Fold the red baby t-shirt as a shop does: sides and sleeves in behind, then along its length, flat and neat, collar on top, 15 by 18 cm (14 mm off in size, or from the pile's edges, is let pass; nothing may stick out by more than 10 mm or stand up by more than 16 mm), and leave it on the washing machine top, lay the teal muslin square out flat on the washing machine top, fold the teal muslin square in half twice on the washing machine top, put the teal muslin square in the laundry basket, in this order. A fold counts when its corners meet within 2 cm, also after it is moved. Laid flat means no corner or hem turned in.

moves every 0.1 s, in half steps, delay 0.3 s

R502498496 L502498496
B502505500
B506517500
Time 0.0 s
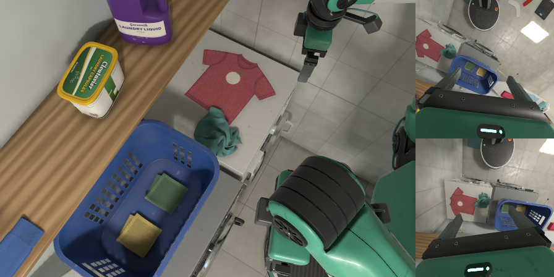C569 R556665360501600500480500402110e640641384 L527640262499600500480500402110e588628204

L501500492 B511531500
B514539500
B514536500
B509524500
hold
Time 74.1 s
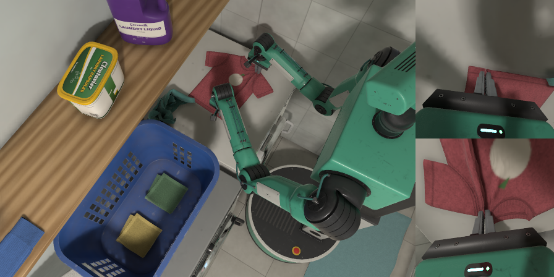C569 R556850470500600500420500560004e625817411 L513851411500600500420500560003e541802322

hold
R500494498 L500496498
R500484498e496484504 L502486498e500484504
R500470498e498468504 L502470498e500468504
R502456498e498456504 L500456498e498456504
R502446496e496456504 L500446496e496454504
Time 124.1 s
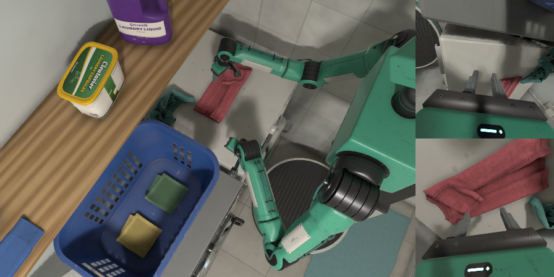C569 R509833453490599506435498424071e606797433 L524835364477591535421462547031e563805257

R501504488500470498500 L511502491500500502500
R501502490500470498504 L509502491
R501502490502470498500 L509502491502500502500
R501502492502472496500 L509502493
R501502492500474496500 L509502493
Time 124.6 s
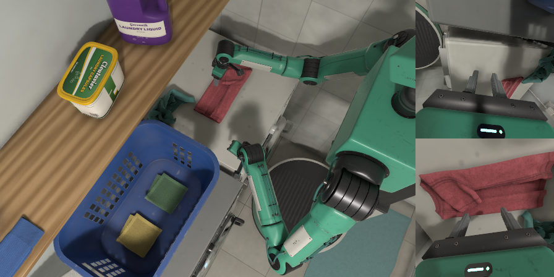C569 R509834450491600504458500409078e605795436 L526836361476590536421460547031e565804254

R501502492500474498503 L506500495500500502500
R503504492500474498500 L504500494
R505504492500476498500 L506500497502500502500
R505502492500476498500 L506500497
R503502492500478498500 L504500496
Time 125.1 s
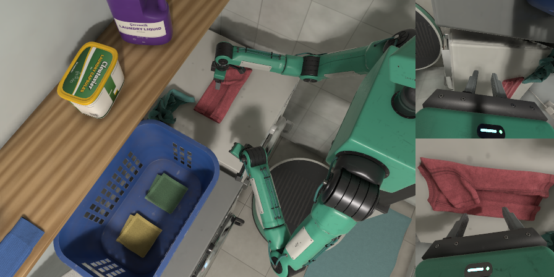C569 R509836448493600503485502401081e605794438 L527837360475590537422459547031e566804251

R502502494500478498500 L504500496
R502502494500480498503
R504500494502482498500 L504500498500500502500
R504500494502482498503
R504502496500484498500
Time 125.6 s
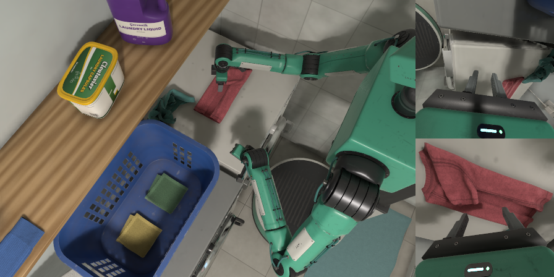C569 R509837446494600503504503400084e605793439 L528837359474589537422458546031e567803250

R502500496500486498500
hold
hold
hold
hold
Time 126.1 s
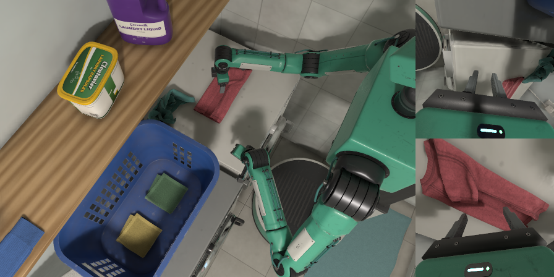C569 R509837445496600503516504401085e605792441 L528838359474589537422458546031e568803250

hold
R502500502
L502500500
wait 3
Re499504492
Re494512471
R502498496500498500500e492518453 L502498500
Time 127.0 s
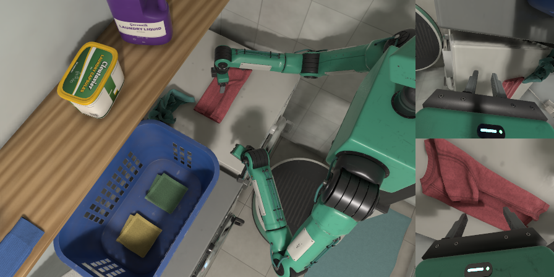C569 R509837446496600503516504401085e605792441 L528838359474589537422458546031e568803250

Re490516449 L502498500502500500500
Re490512453
hold
R504500500 L502498500
hold
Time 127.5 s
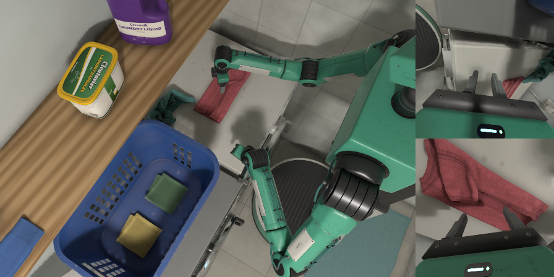C569 R509837446495600503516503401085e604796430 L528838359474589538422457546031e568803250

hold
hold
R502500498500494500500
R502502498500488500500
R504502498498482500500
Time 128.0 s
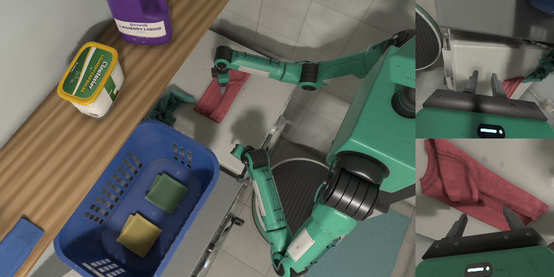C569 R509837446496600503516504401085e604797429 L528838359474589538422457546031e568803250

R504502498498480500500
R504504496500478498500
R504504496500476498500
R504504496500474498500
R506504497500472498500
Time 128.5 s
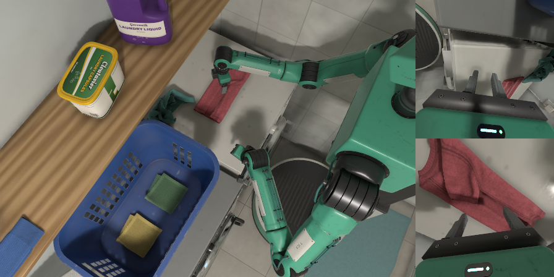C569 R510839445496600502531503405085e604796431 L528838359474589538422457546031e568803250

R506506497498472500500
R504506496498472500500
R504504496500472498500
R504504496500470498503
R504504496498470498500
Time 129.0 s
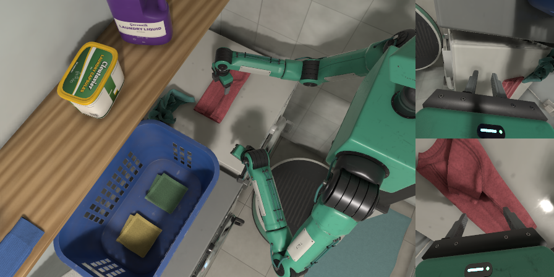C569 R511841444497600501554502416085e605796434 L528838359474589538422457546031e568803250

R504504496498472500500
R504504496500474500500
R506504497500476498500
R504504496500476498500
R504504498500478498500
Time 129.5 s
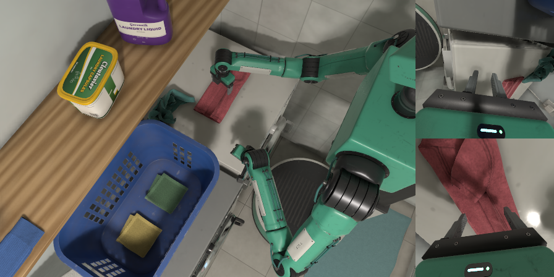C569 R511842443498600500574501433088e606795437 L528838359474589538422457546031e568803250

R504504498500482500500
R504502498498486500500
R504500498498492500500
hold
hold
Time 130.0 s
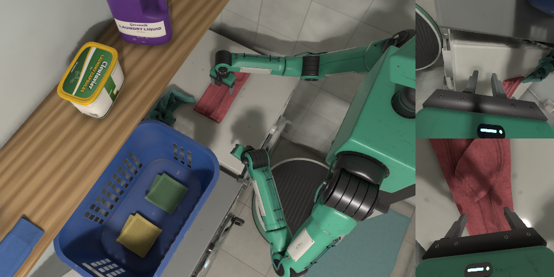C569 R512844442500600500585500448088e606794439 L528838359474589538422457546031e568803250

R502508498502500500500
R502518498
R504522500
R504518500
R502512500
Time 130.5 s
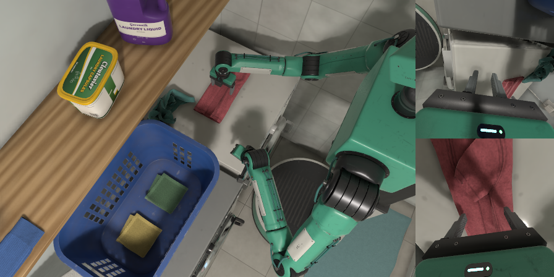C569 R512846442500600500586500449088e606794438 L528838359474589538422457546031e568803250

hold
R502498500
hold
hold
hold
R502500500
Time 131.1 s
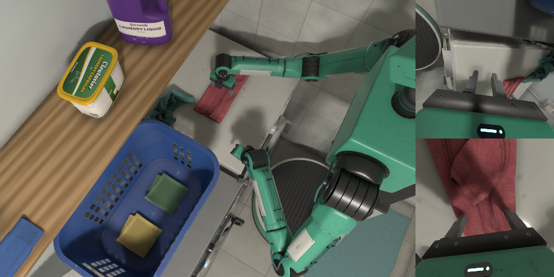C569 R512849442500600500586500449088e606794438 L528838359474589538422457546031e568803250

R502502500
hold
R502502500
hold
R502502498
R502502498
hold
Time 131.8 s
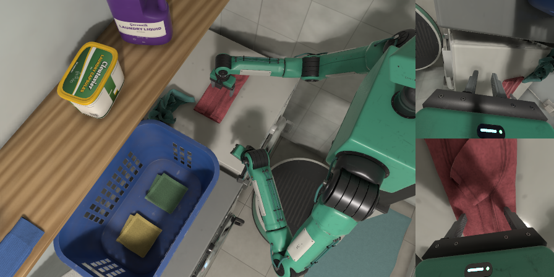C569 R512849443500600500586500449088e606794438 L528838359474589538422457546031e568803250

hold
R502502500
hold
R502500500
hold
hold
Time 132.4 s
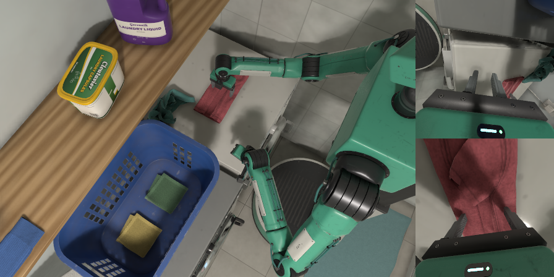C569 R512850442500600500586500449088e606795438 L528838359474589538422457546031e568803250

R506500500
R512500499500502500500
R520500498500506500500
R524500498500506500500
R526502498500506498500
R526502498500508498500
R526500498500510500500
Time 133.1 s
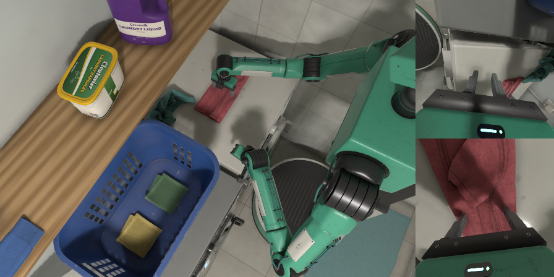C569 R514850442499600500585501447088e609796438 L528838359474589538422457546031e568803250

R526500498500510500500
R526502498500508500500
R526502498500510498500
R526500500500512498500
R524502500500514500500
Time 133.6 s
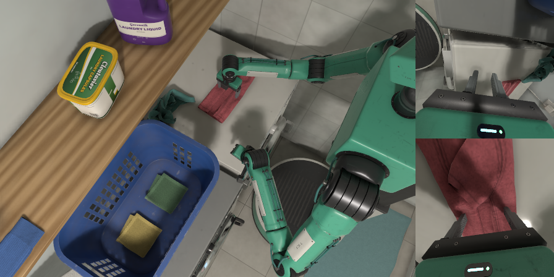C569 R520850442500600501581501441088e615799438 L528838359474589538422457546031e568803250

R520502502500516500500
R520500502500518500500
R522502502500518500500
R522502500500516500500
R520500500500516498500
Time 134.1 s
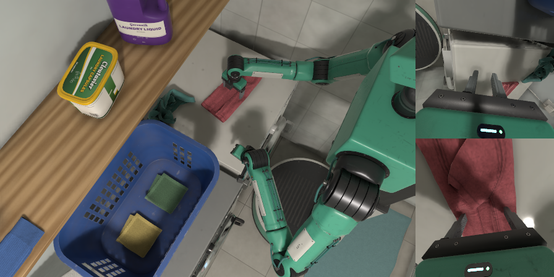C569 R526850442500600501573500432088e620801437 L528838359474589538422457546031e568803250

R518502501500518498500
R516502503500516500500
R514500501500516500500
R514502501500516500500
R512502501500514500500
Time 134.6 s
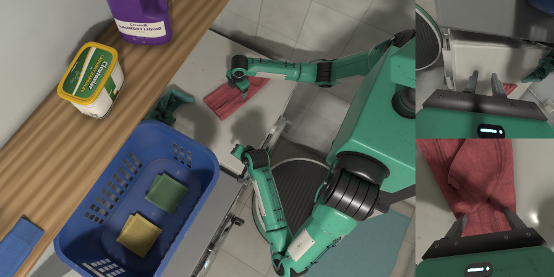C569 R530850442500600500561500421088e623803435 L528838359474589538422457546031e568803250

R510500503500512500500
R508502503500512500500
R508502503500512500500
R506500502500510498500
R506500502500508498500
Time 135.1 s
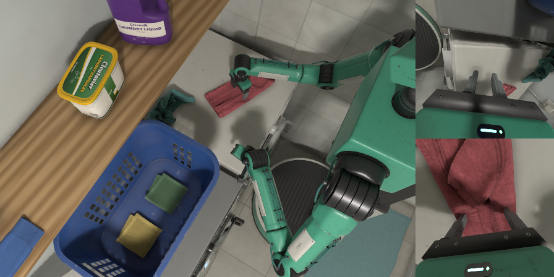C569 R532850443500600500551500414088e625804434 L528838359474589538422457546031e568803250

hold
hold
hold
hold
R502502500500502500500
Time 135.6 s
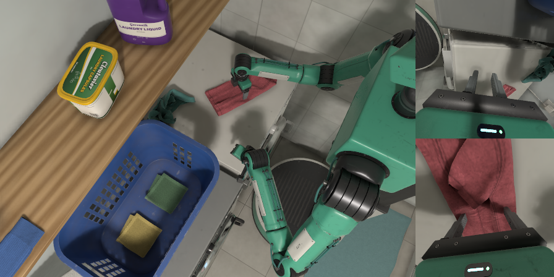C569 R533850443501600500546500411088e625805433 L528838359474589538422457546031e568803250

R502502500500506500500
R504502500500508500500
R504500500500508500500
R504500500500510502500
R504502500500512502500
R504502500500512500500
R504500500500512500500
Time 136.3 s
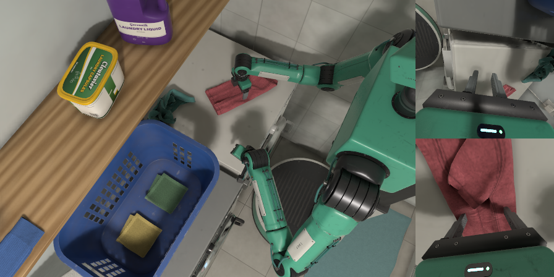C569 R533850444501600500541500409088e626805433 L528838359474589538422457546031e568803250

R504500502500512500500
R506502502500512500500
R506502502500514500500
R506500500500514500500
R506502500500514500500
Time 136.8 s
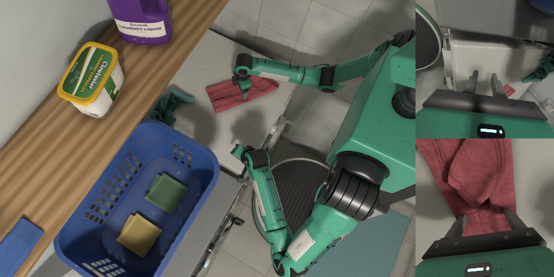C569 R534850444500600500531500405088e626806431 L528838359474589538422457546031e568803250

R506502502500514500500
R506500502500516500500
R506502500500516500500
R504502500500516500500
R504500500500516500500
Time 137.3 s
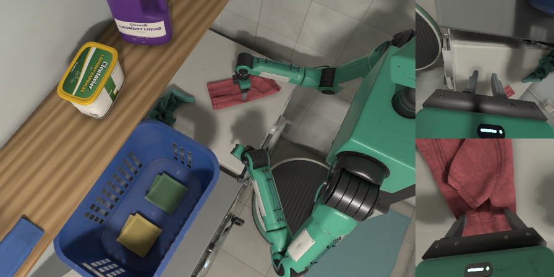C569 R535850445500600500518500402088e627806429 L528838359474589538422457546031e568803250

R506500500500518500500
R506502500502518500500
R506502500502516500500
R506500500500516500500
R506500500500518500500
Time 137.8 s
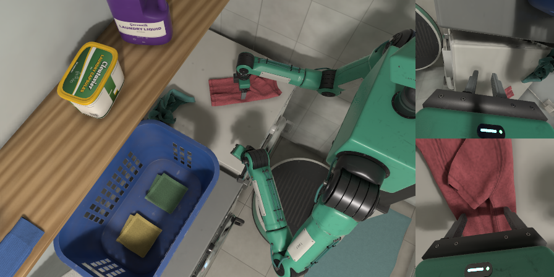C569 R536850445500600500504500400088e627807427 L528838359474589538422457546031e568803250

R504502500500518502500
R504502500500518502500
R506500500500518500500
R506502500500518500500
R504502500500518500500
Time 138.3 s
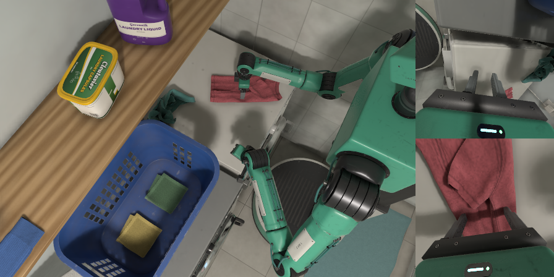C569 R536850445499600500490500400088e627808424 L528838359474589538422457546031e568803250

R506500500500518500500
R506502500500516500500
R506502500502516500500
R506500500502518500500
R506502500500518500500
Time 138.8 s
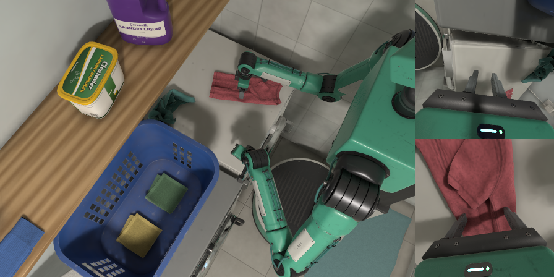C569 R537850445499600500474499403088e627809422 L528838359474589538422457546031e568803250

R504502500500518500500
R504500498500516500500
R506502499500516500500
R506502499500516500500
R506500499500516500500
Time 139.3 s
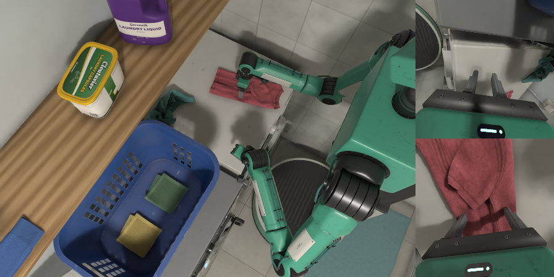C569 R538850445499600500460500408088e627810419 L528838359474589538422457546031e568803250

R506500497500516500500
R508502497500516500500
R510502495
R512500495
R515502493
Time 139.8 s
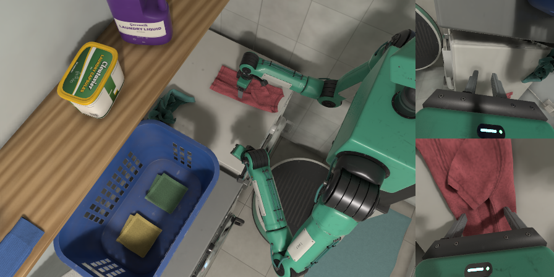C569 R539850445499600500449499414088e627810416 L528838359474589538422457546031e568803250

R517502491
R519502488
R521502486
R523502488
R523502488
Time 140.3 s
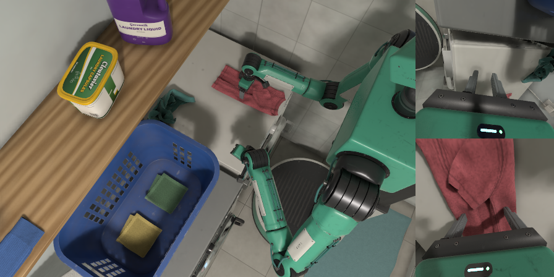C569 R542850444499600500446499416088e631811414 L528838359474589538422457546031e568803250

R523502488
R521502488
R519502490
R517502491
R512502495
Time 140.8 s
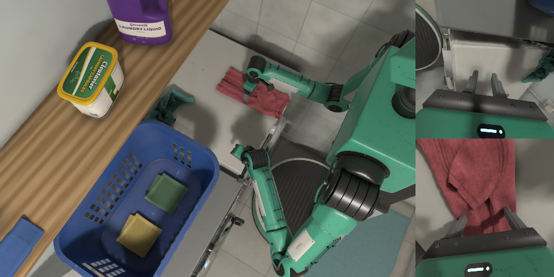C569 R547850440499600500446499416088e636813412 L528838359474589538422457546031e568803250

hold
hold
hold
R500484500
R498470500502498498497
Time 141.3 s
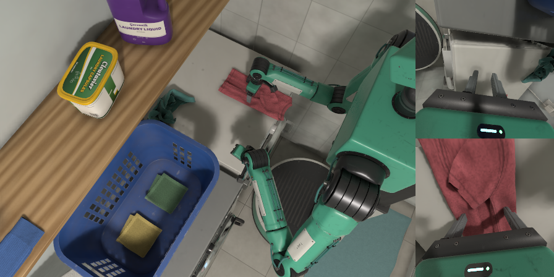C569 R550850439499600500446499416088e638813411 L528838359474589538422457546031e568803250

R496466502502492500500
R494470501502488500497
R494476503502482500500
R492482503502474500496
R492484505500470502500
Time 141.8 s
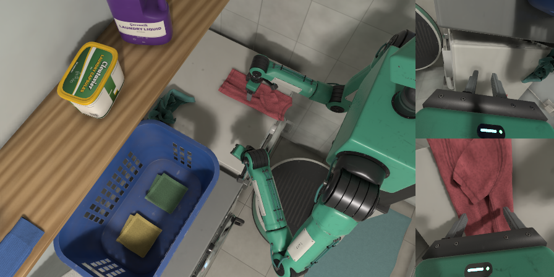C569 R548844439499600501452501412082e636812413 L528838359474589538422457546031e568803250

R490484503500470502496
R488486505502470500500
R488488505502470500495
R485488507500468500500
R488490505500468500496
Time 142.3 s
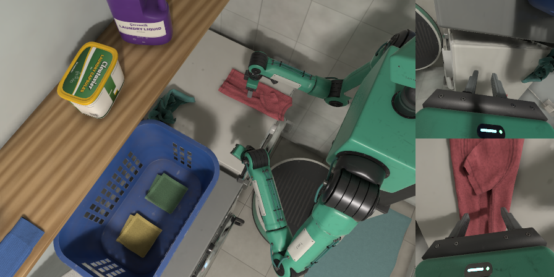C569 R545840440498600502477502403069e634811419 L528838359474589538422457546031e568803250

R486492505502470502500
R485494507502472502497
R488496505500474500500
R488496505500476500500
R490498505500480502500
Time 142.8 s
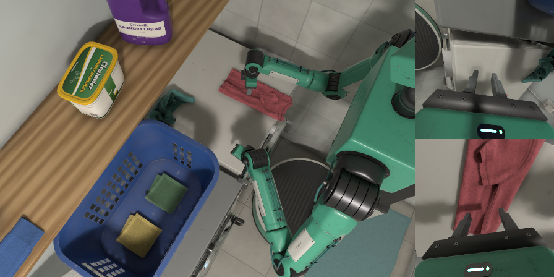C569 R542838442497600503502503400062e632809427 L528838359474589538422457546031e568803250

R492498503500484502500
R496498502500490500500
R498498500500496500497
R502498500500500500500
hold
